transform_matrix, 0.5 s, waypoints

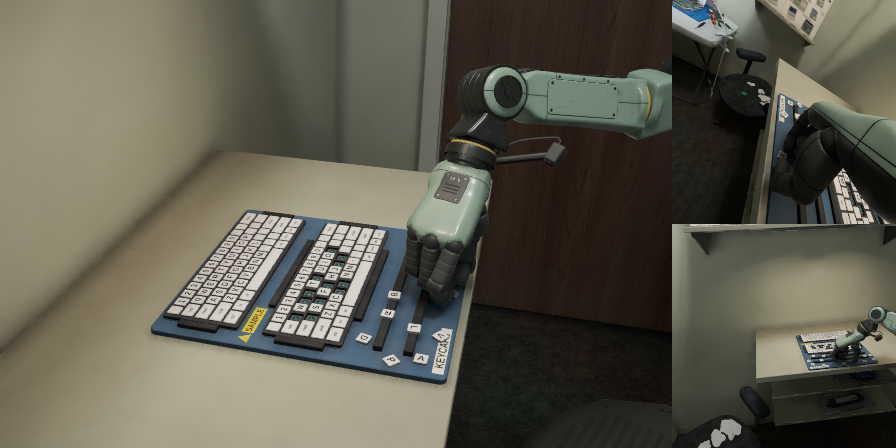R 266 439 11, 0 0 -100, -7 100 0, 9, tips 22 36 129, 24 77 130, 8 52 90, -13 48 80. Base. Camera -91 1157 537, 53 -70 -47, -80 -61 0
matrix: -0.997 -0.072 -0.001 0.266 -0.072 0.997 0.000 0.439 0.001 0.000 -1.000 0.011; gripper: 0.009; thumb: 0.022 0.036 0.129; index: 0.024 0.077 0.130; middle: 0.008 0.052 0.090; ring: -0.013 0.048 0.080
base: 0.000 0.000 0.000

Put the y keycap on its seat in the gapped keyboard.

matrix: -0.997 -0.072 -0.001 0.267 -0.072 0.997 0.001 0.439 0.001 0.001 -1.000 0.001; index: 0.023 0.077 0.131; middle: 0.007 0.052 0.089
